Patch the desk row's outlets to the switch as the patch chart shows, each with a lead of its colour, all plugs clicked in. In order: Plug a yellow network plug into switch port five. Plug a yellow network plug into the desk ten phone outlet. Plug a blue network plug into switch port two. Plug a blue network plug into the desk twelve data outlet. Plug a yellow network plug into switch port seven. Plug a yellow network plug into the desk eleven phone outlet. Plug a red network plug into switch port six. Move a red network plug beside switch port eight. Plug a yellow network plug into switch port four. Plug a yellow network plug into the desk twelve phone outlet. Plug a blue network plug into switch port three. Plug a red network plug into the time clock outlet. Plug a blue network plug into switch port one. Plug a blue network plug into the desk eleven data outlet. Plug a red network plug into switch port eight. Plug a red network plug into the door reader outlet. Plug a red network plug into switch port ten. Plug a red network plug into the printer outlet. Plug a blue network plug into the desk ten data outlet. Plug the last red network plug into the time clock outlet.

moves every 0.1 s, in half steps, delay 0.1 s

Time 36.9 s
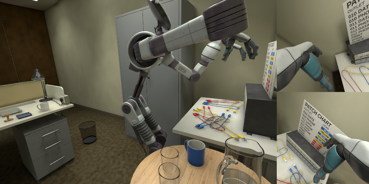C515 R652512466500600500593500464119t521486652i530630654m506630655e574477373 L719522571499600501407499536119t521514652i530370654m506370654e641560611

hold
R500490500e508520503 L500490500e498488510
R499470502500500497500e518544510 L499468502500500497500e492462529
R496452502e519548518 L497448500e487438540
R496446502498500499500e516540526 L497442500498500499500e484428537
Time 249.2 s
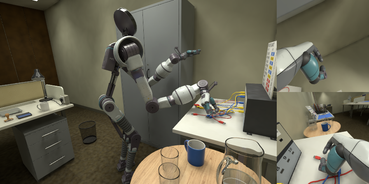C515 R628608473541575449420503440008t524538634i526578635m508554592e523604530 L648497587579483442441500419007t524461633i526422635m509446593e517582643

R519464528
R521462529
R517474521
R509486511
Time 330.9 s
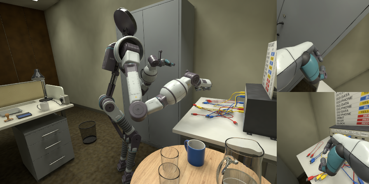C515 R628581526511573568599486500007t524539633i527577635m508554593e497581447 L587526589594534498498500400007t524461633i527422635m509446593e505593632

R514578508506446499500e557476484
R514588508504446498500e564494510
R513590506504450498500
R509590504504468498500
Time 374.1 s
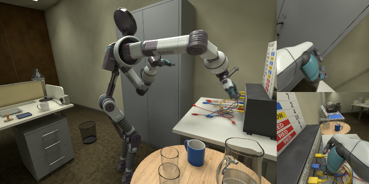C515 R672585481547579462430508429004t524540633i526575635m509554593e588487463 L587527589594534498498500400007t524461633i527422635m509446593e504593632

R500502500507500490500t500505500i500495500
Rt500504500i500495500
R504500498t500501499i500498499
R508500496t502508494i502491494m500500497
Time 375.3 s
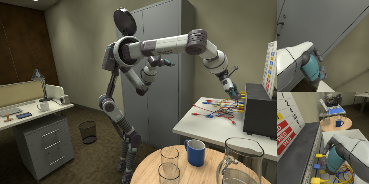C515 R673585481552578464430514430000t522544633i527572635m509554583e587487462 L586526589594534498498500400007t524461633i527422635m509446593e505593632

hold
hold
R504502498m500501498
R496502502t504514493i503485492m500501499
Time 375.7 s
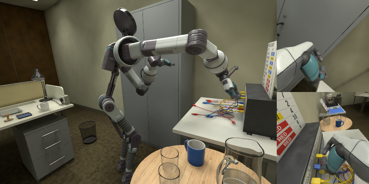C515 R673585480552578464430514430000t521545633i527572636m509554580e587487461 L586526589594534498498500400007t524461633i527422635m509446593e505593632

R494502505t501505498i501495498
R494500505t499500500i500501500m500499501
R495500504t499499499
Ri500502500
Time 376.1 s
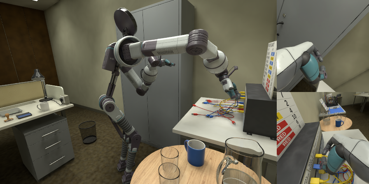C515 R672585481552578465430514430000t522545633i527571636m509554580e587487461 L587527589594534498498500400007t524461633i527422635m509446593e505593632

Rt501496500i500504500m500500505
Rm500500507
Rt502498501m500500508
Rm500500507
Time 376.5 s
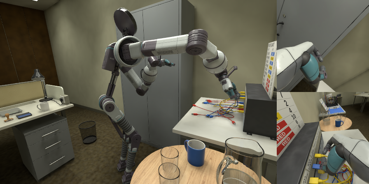C515 R672585481552578465430514430003t522541633i527575636m509554586e587487461 L587527589594534498498500400007t524461633i527422635m509446593e505593632

R491488506t501500500m500500505
R471472517m500501504
R448460532500502500500e487478481
R425456548499506502500e489480485
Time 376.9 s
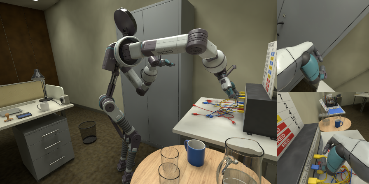C515 R668581484552578465430515430004t524541633i527576636m509554592e585485458 L587527589594534498498500400007t524461633i527422635m509446593e505593632

R421462557499520502500t500498500i499502500e504486508
R436476557498540503500
R452490554495552507500
R465496551497558508500
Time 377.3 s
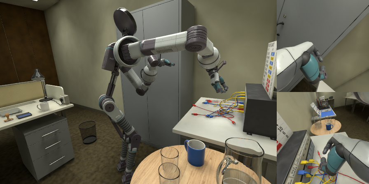C515 R652574495543578454418513445006t524539633i526577636m509555593e588484463 L586526589594534498498500400007t524461633i527422635m509446593e504593632

R471496545497558508500
R473498542499558509500e526514550
R476500542500560507500e522514545
R481500541501560506500e516518533
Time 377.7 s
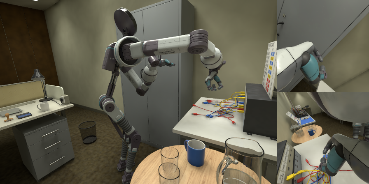C515 R644573504516578440402508484007t524539633i526578636m509555593e593487473 L587526589594534499498500400007t524461633i527422635m509446593e505592632

R484504540501558506500e513524526
R486506537500558507500e510524521
R489506536503558507500e507524515
R490508535504558505500e503520507
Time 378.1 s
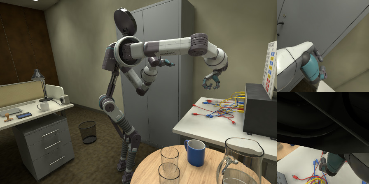C515 R639574513486578439404504528007t524539633i526578636m509555593e596492478 L587527589594534498498500400007t524461633i527422635m509446593e505593632

R490508535504558505500
R493510534505558506500
R494514533507560505500
R497514532505560503500e486516471
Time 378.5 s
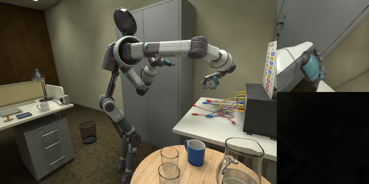C515 R636576521459578453424499565007t524539633i526578636m509555593e594497476 L587527589594534498498500400007t524461633i527422635m509446593e504593632

R497514532505560503500e484512464
R499514533508558503500e478516455
R500516532509558501500e473516447
R503518531509560501500e467512443
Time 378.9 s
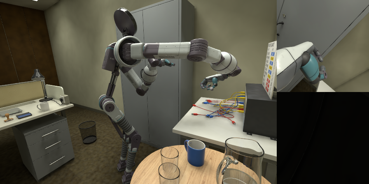C515 R635579530442578477459496591007t524539633i526578636m509555593e590500468 L587527589594534498498500400007t524461633i527422635m509446593e505593632

R505520531507560500500e460524435
R505522531507560500500e453528431
R507524532508560499500e449530430
R512522532509560497500e445530432
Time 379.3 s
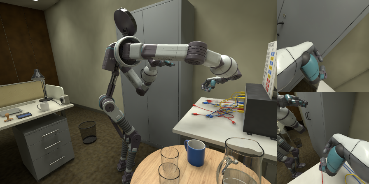C515 R635583538437578507501492600007t524539633i526578636m509555593e582505455 L587527589594534498498500400007t524461633i527422635m509446593e505593632

R514528532509560497500e446530438
R518532534508560496500e447530443
R522536535508560496500e451530451
R529542535508560496500e456536462
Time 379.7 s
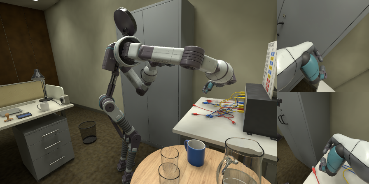C515 R639589547448578536542487590007t524539633i526578636m509555593e572511444 L587526589594534498498500400007t524461633i527422635m509446593e504592633

R542554537506548495500e474554489
R559568538503530495500e501576527
R562582534501516498500e516584550
R554584521e515580555
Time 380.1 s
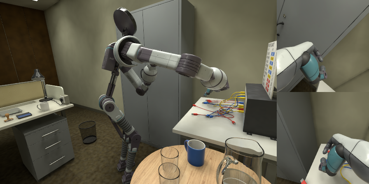C515 R650601556462577551565484574007t524539633i526578636m509555593e571526449 L586526589594534498498500400007t524461633i527422635m509446593e504592632

R537572506e508566545
R520556499
R507538497
hold
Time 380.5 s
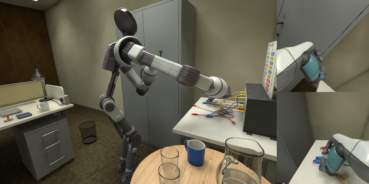C515 R657616558462577552567483573007t524539633i526578636m509555593e573537456 L587526589594534498498500400007t524461633i527422635m509446593e505593632

hold
hold
R500502500
hold
R499502502
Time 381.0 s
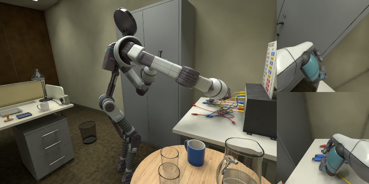C515 R657617558463577552567483573007t524539633i526578636m509555593e572537456 L587527589594534498498500400007t524461633i527422635m509446593e504593632

R486506510500498500500
R472510515
R474510513498498499500
R484508509t500503500i500498500
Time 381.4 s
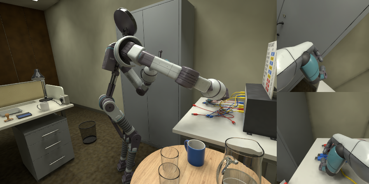C515 R652618560463578551566483573007t524539633i526578636m509555593e571537455 L587527589594534498498500400007t524461633i527422635m509446593e504593632

R494506505t501506500i501495500
R496508502
Rt500504500i500495500
R497508500t500498500i500499501
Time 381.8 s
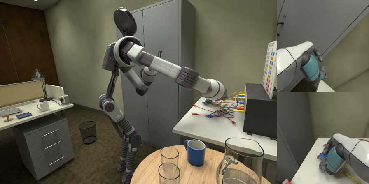C515 R652619560463578551566483574001t524543634i527573635m509555593e571537455 L587526589594534498498500400007t524461633i527422635m509446593e504593632

R491508496t501505497i501495498m500500498
R479508488t502513493i502488494m500499496
R466506479t502519490i503484491
R457506470m500500496e476484461
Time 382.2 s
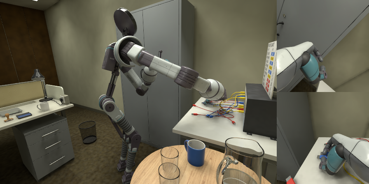C515 R648619558463578551566483574000t524543633i527573635m509554590e569536451 L587527589594534498498500400007t524461633i527422635m509446593e504593632

R461506473t502519490i503482490m500500496e480484466
R472504481t502514493i501485492m500500498e484490477
R486504488t500504498i500495497m500499501e490496490
R497504493t500499500i500500499m500500503e497500498
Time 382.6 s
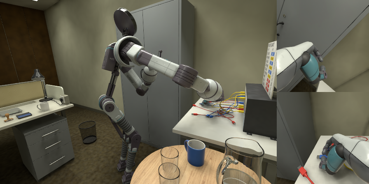C515 R642619554463578551566483573000t525544633i529573636m509554587e565534446 L587526589594534498498500400007t524461633i527422635m509446593e505593632

Rt500498500e500502500
Ri500501500
Rt500498500i500502500
Rt500497500i500504500
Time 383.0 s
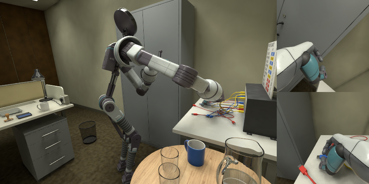C515 R642620553463578551566483574001t525542633i529574635m509554589e565534446 L587526589594534498498500400007t524461633i527422635m509446593e505593632

Ri498503500m500500502
Rt499497500i498502500m500500503
R506502502501490516500i498501500
R512506504502476536500
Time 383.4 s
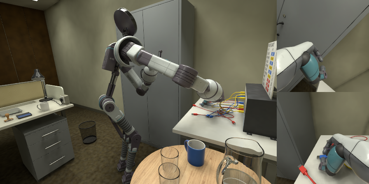C515 R642619553458576550564486575006t524539633i527577635m509554592e567535448 L587526589594534498498500400007t524461633i527422635m509446593e505593632

R511508505502478533500m500500501
R504508505t500501500
R497504500499498504500t500505500i500496500
R497500498i500495500
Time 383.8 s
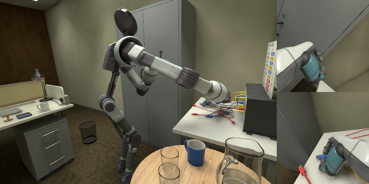C515 R643621554443568546558494581005t524540633i527577635m509554592e572539457 L587527589594534498498500400007t524461633i527422635m509446593e505593632

hold
Rt500499500i500499500
Rt501507497i501492496m500500498
Rt502515493i503485492m500499496
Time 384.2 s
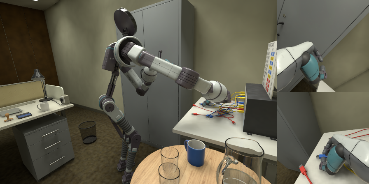C515 R642620554442568546558494581001t524542633i527573635m509554592e572539457 L587527589594534498498500400007t524461633i527422635m509446593e505593632

Rt503519491i504482490
Rt503519490m500500496
Ri504482490m500500496
Rt503519490m500500496
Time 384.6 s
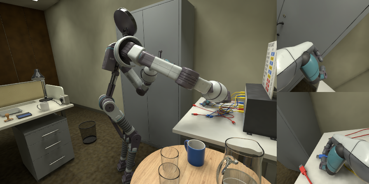C515 R642620554442568546558494581000t524543633i527573635m509554587e572539457 L587526589594534498498500400007t524461633i527422635m509446593e505593632

Rm500500496
Rm500500496
hold
R493482500m500501497
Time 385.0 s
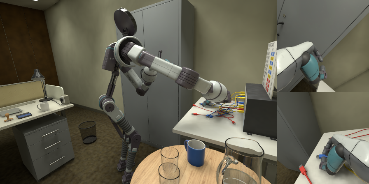C515 R642620554442568546558494581000t524543633i527572635m509554582e572539457 L587526589594534498498500400007t524461633i527422635m509446593e505593632

R485456497e493466471
R476434493498488499500
R465428488498472499500m500501498
R461438485499458502500
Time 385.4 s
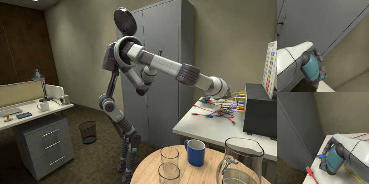C515 R637608552439569539550495587000t524543633i527572635m509555579e572531452 L587526589594534498498500400007t524461633i527422635m509446593e504592632

R467450484499448502500
R472462481499442502500e538492546
R476468478499440502500e543492554
R481472475499440502500e542494559
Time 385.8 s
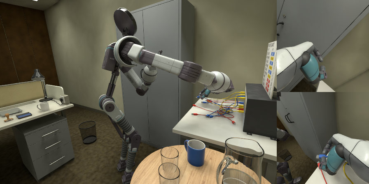C515 R630599547429569512512495599001t524543633i527572635m509555578e578528459 L587527589594534499498500400007t524461633i527422635m509446593e504592632

R485476472496440502500
R493480471497440500500
R501484471497440500500
R508488471497440500500
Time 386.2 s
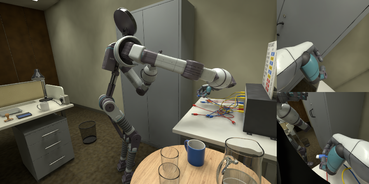C515 R628595539431570481469495595001t524543633i527572635m509555578e586528471 L587527589594534499499500400007t524461633i527422635m509446593e504592632

R514490473497440500500e539490574
R516494477496446499500e538474568
R516496484496452499500e540450562
R516496484497456500500e539434559
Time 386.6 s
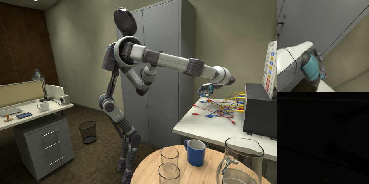C515 R631593532444570456435497576001t524543633i527572635m509555578e593522484 L587526589594534499499500400007t524461633i527422635m509446593e505592632

R519498484498454499500e539430564
R524496483500450497500e533432565
R527498482498446499500e526442564
R527500482498442499500e520456555
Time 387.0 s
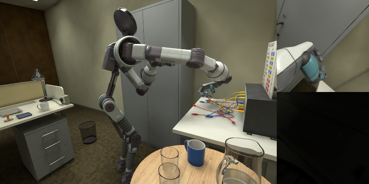C515 R636593527463570438413497549001t524543633i527572635m509555578e600509497 L587527589594534499499500400007t524461633i527422635m509446593e505593632

R529500483500440497500e513466541
R529500483500440497500e508474527
R530504482498442499500e505478518
R530506482498442499500e505478511
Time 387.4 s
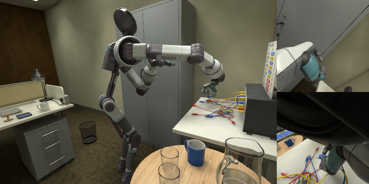C515 R644594523493570429400498507001t524543633i527572635m509555578e602503503 L587527589594534498498500400007t524461633i527422635m509446593e504592632

R533506484500442497500e503474502
R536504484501440498500e502472497
R538506480500440500500e500474490
R541506480501442498500e499474484
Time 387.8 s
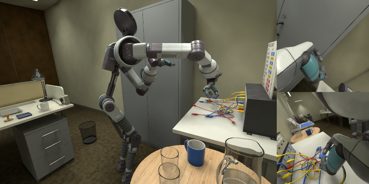C515 R653595519524571434407499464001t524543633i527572635m509555578e603497502 L587526589594534498498500400007t524461633i527422635m509446593e505593632

R547510479501442498500e498476482
R553512476501442498500e498478479
R568520472500454500500
R590524473501472498500e500524503
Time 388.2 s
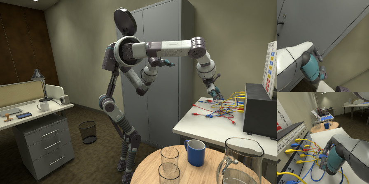C515 R666599514548571449427499431001t524543633i527572635m509555578e602493498 L587526589594534498498500400007t524461633i527422635m509446593e504593632

R595528472501486498500e501546513
R587528473e503548524
R570520476
R548514480
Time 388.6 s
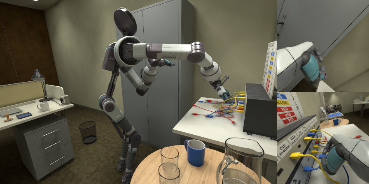C515 R684605508550572451431499428001t524543633i527572635m509555578e602503503 L587527589594534499498500400007t524461633i527422635m509446593e505593632

R529506486
hold
R503500500
hold
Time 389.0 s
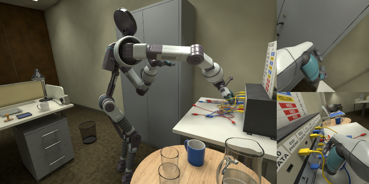C515 R688605506551571452431500427001t524543633i527572635m509555578e602505505 L587526589594534498498500400007t524461633i527422635m509446593e505593632

hold
R504500498502500501500
R508500496504502505500
R509500494506504509500
R509500494506504509500
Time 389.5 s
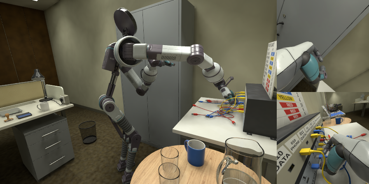C515 R689606506549573453431500428001t524543633i527572635m509555578e602506505 L587526589594534498498500400007t524461633i527422635m509446593e505593632

R509500494505504506500
R510500492
R510500492
R509500494
